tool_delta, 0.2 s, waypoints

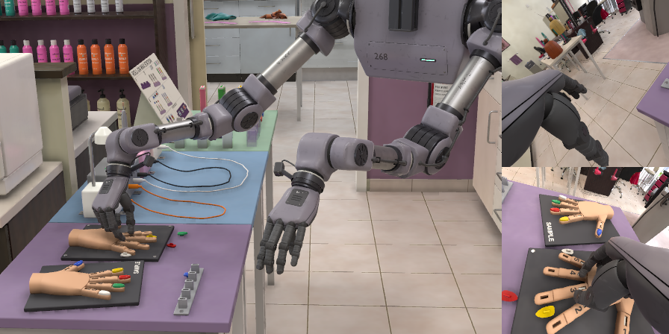R -325 701 1718, 26 97 -2, -56 13 -82, 11, tips 15 28 124, 22 65 125, 5 43 74, -11 40 66, -27 38 59. L 40 600 1331, -11 99 -9, 48 14 87, 96, tips 15 12 123, 26 -105 124, 5 -106 125, -16 -106 122, -40 -102 103. Base. Camera 739, -1 30 95, 100 2 0

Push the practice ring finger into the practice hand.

R510491471501500500505t500500500i501506502m500500500r500500500l500500499 L499500500499500500500i500500500m500500500 B500500500
